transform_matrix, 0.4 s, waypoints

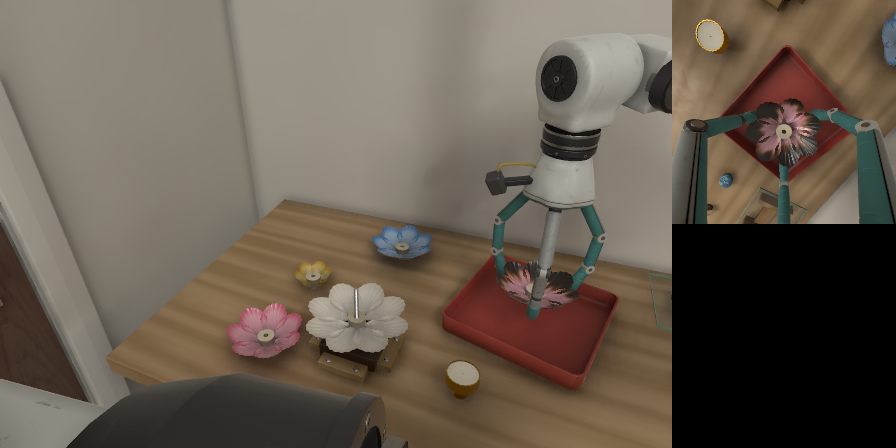R 575 -245 63, -1 0 -100, 99 -13 -1, 85, tips 0 -48 199, 44 25 200, -42 24 199. Camera 20 -143 487, 81 27 -52, 29 -96 -4
matrix: 0.127 0.992 -0.013 0.575 0.992 -0.127 -0.001 -0.245 -0.003 -0.013 -1.000 0.063; gripper: 0.085; thumb: 0.000 -0.048 0.199; index: 0.044 0.025 0.200; middle: -0.042 0.024 0.199

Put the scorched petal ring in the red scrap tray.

matrix: 0.126 0.992 -0.012 0.575 0.992 -0.126 -0.003 -0.244 -0.004 -0.012 -1.000 0.055; gripper: 0.083; index: 0.042 0.024 0.200; middle: -0.041 0.024 0.199
